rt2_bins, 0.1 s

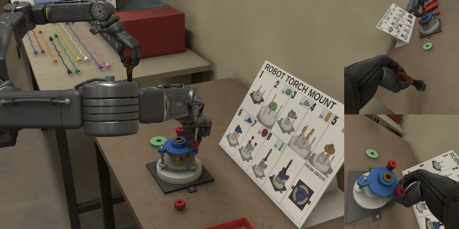R 552 -102 117, 0 -1 -100, 62 79 0, 19, tips 13 25 104, 22 56 105, 5 58 105, -9 36 47, -18 35 43. L 463 361 189, 0 0 -100, -76 65 0, 15, tips 13 -24 105, 18 -53 106, 3 -50 105, -10 -45 102, -23 -46 92. Base. Camera 261 -1041 715, 22 86 -46, 97 -25 -2

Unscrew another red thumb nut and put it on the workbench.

0 128 128 128 128 128 128 242 128 129 127 128 128 128 128 128 128 128 128 128 128 128 128 128 128 128 128 128 128 255 128 128 128 128 128 128 128 128 128 128 128 128 128 128 128 128 128 128
